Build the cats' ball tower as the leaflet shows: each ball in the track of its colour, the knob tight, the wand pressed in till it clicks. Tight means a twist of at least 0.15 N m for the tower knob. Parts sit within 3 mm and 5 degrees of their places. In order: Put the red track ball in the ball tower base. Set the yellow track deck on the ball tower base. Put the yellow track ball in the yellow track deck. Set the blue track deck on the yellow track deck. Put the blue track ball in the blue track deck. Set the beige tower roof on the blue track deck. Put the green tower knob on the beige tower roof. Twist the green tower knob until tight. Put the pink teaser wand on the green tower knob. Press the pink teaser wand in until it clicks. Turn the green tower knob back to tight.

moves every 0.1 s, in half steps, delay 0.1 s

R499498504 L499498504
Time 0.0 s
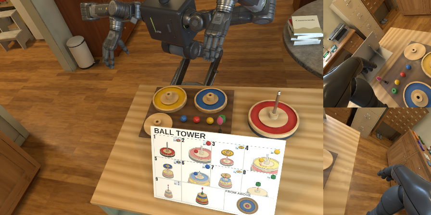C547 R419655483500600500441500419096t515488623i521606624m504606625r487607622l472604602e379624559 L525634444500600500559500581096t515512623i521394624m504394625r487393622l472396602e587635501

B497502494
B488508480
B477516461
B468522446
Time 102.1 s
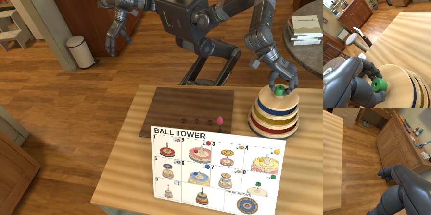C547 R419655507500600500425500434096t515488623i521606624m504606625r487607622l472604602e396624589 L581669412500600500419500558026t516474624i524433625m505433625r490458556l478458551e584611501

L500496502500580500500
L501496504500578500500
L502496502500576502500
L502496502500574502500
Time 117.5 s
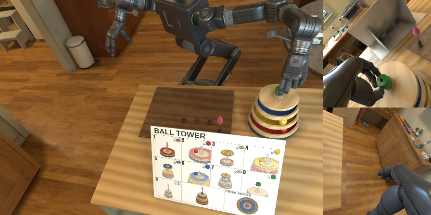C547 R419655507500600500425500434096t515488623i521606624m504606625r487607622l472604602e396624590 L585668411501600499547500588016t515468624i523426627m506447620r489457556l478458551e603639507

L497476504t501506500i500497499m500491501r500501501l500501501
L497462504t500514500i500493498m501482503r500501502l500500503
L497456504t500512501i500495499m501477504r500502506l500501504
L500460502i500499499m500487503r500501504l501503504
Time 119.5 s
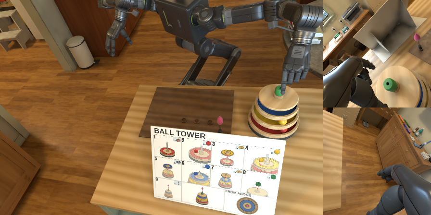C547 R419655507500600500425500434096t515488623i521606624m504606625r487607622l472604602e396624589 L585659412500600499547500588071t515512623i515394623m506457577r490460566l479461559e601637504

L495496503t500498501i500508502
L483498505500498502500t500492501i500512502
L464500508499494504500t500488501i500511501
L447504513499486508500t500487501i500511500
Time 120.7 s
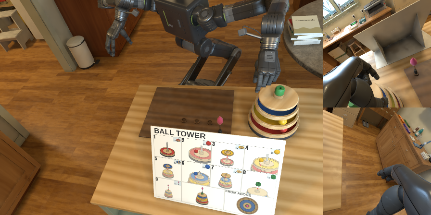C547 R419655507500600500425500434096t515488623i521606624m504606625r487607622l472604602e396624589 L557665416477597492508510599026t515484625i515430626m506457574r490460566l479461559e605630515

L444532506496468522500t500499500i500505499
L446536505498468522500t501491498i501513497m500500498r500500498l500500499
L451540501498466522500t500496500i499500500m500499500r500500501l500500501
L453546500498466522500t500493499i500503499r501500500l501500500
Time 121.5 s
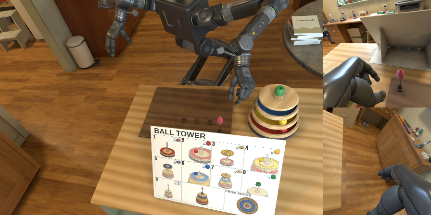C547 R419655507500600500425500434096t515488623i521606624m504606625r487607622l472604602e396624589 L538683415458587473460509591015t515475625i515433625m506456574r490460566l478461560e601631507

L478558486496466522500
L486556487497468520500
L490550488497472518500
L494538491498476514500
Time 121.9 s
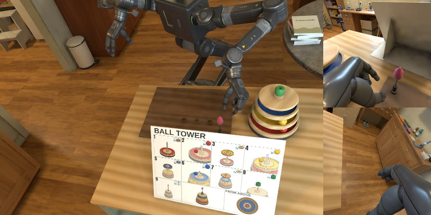C547 R419655507500600500425500434096t515488623i521606624m504606625r487607622l472604602e396624589 L534693412454581463442504582016t515475625i515432625m506456574r490460566l478461560e600637501

L497526493498484510500
L500512498
hold
hold
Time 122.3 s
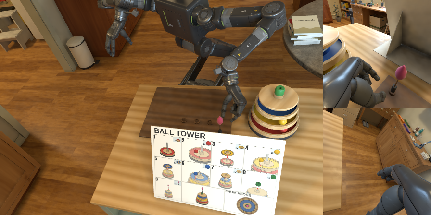C547 R419655507500600500425500434096t515488623i521606624m504606625r487607622l472604602e396624589 L534699410453577457433500574016t515475625i515432625m506456574r490460566l478461560e598641497

L492510497500500500500t500498500i500501500
L486524489t501494499i501504499r500500499l501500499
L480536484t500498500i500501500r501500500l501500500
L477538480r500500501
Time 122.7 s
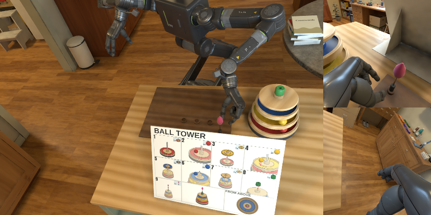C547 R419655507500600500425500434096t515488623i521606624m504606625r487607622l472604602e396624589 L531704408453577457433500574011t515471624i516435625m506457574r490460566l479461559e596644494

L474534477r500500501
L472528477t500497500i500501500
L475516479t500494500i500504500
L478506484
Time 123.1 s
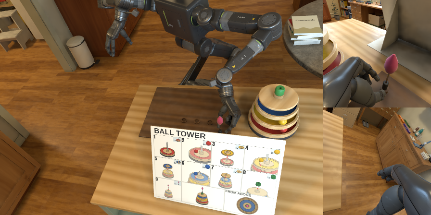C547 R419655507500600500425500434096t515488623i521606624m504606625r487607622l472604602e396624589 L526710403453577457433500574009t515470625i515435625m506457574r490460566l479461560e591650488

L487500492t500495500i500504500
L496500499t500495500i500504500
Lt500495500i500504500
Lt500499500i500501500
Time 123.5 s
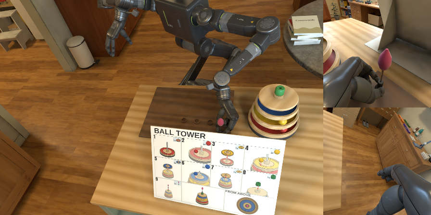C547 R419655507500600500425500434096t515488623i521606624m504606625r487607622l472604602e396624589 L524711402453577457433500574002t515465625i515439626m506457574r490460566l479461560e590651486

Lt500495498i501504499r500500499
Lt500491496i501508497m500500497r500500497l500500498
Lt501488495i502511496
L500488502t501489496m500500497r500500497l501500497
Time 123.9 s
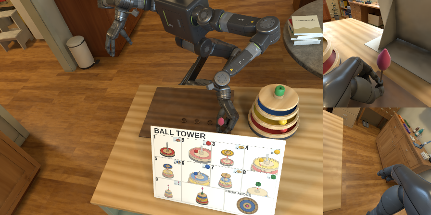C547 R419655507500600500425500434096t515488623i521606624m504606625r487607622l472604602e396624589 L525711402453577457433500574001t515464624i516440625m506456572r490460564l479461558e590651486

L500472502m500500497r500500497
L505454505t501489497i501510497m500500497r500500497l501499497
L514442513500498500500m500500497r500500497
L529428521500496500500
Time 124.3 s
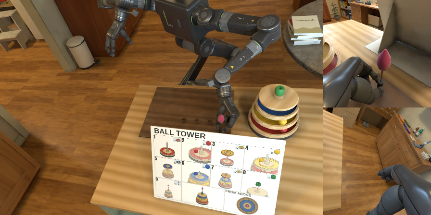C547 R419655507500600500425500434096t515488623i521606624m504606625r487607622l472604602e396624589 L526704402453577457432500574001t515464624i516440625m506456568r490460561l479460555e592649488

L541416532500494500500m500500497r500500497l500500498
L553408536500490500500
L558408537500490500500m500500497r500499498l500500498e535466557
L563412535500490500500
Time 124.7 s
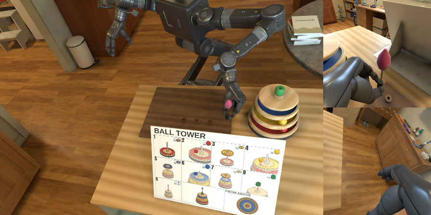C547 R419655507500600500425500434096t515488623i521606624m504606625r487607622l472604602e396624589 L535687408456577454428500569001t515464624i516440625m506456565r491460558l479460552e599641498

L565416536500488500500
L569418535500488500500m500499498r499499499l500499499
L576420532500488500500
L580424528500490500500
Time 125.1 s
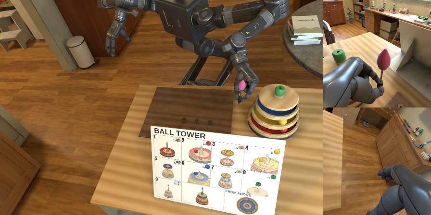C547 R419655507500600500425500434096t515488623i521606624m504606625r487607622l472604602e396624589 L549671415460577450423500563001t515464624i516440625m506455563r490458557l479459551e604635511

L585430525500488500500r500499499l500499499
L592438522500488500500
L597448515500488500500
L598462509500490500500
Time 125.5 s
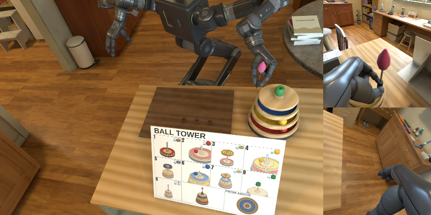C547 R419655507500600500425500434096t515488623i521606624m504606625r487607622l472604602e396624589 L565660418463577448418500558001t515464624i516440625m506455562r490458556l478458551e607632521

L591478502500490500500
L576490497500492500500
L556498494500494500500
L533502496500496500500
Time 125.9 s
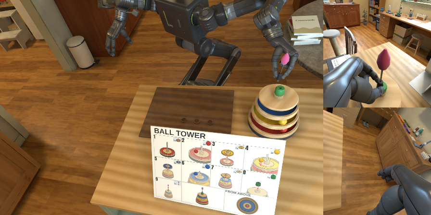C547 R419655507500600500425500434096t515488623i521606624m504606625r487607622l472604602e396624589 L584656418466577446415500553001t515464624i516440625m506455562r490458556l478458550e609632530

L514500498
hold
hold
hold
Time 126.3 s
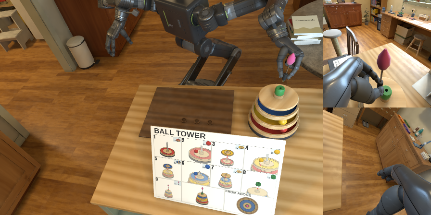C547 R419655507500600500425500434096t515488623i521606624m504606625r487607622l472604602e396624589 L586657418467577445414500552001t515464624i516440625m506455562r490458556l478458550e609632530

hold
hold
L498498502
L496498501
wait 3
L495498495498500498500
L488500490497500495500
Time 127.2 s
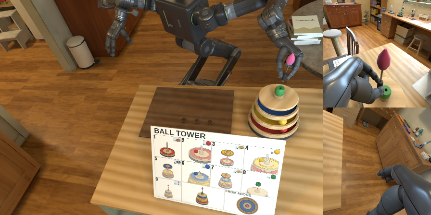C547 R419655507500600500425500434096t515488623i521606624m504606625r487607622l472604602e396624589 L585657418467577445414500552001t515464624i516440625m506455562r490458556l478458550e609632529

L484502487495500495500
L484502487495500495500
L486504487495500495500
L489506492497500495500
